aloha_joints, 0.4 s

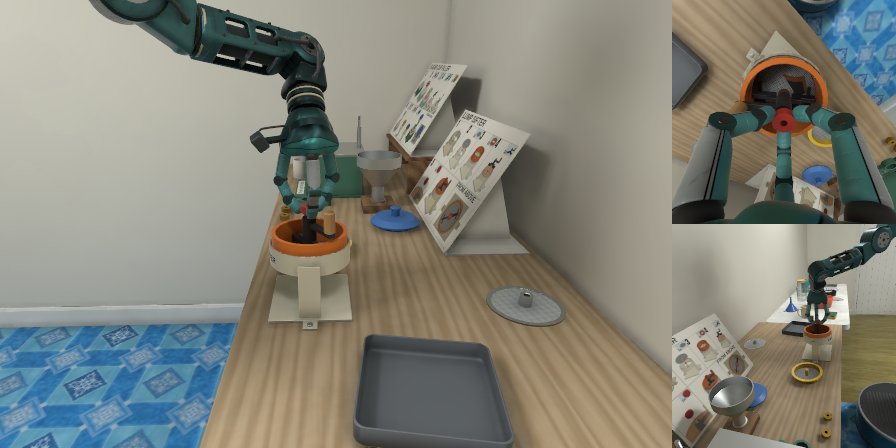R joints -32 44 34 -36 -95 -65, 526 200 176, 0 0 -100, -16 99 0, 22, tips 0 -20 151, 18 10 152, -15 9 150. Torso joints 844. Base. Camera 537 -489 412, 4 93 -36, 100 -5 0
[-0.556, 0.769, 0.585, -0.636, -1.649, -1.127, 0.15, 0.000, -0.020, 0.151, 0.018, 0.010, 0.152, -0.015, 0.009, 0.150, 0.844, 0.000, 0.000, 0.000]

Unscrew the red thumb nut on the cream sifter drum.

[-0.562, 0.709, 0.717, -0.663, -1.646, -1.248, 0.05, 0.000, -0.005, 0.144, -0.002, -0.002, 0.140, 0.000, 0.000, 0.141, 0.844, 0.000, 0.000, 0.000]
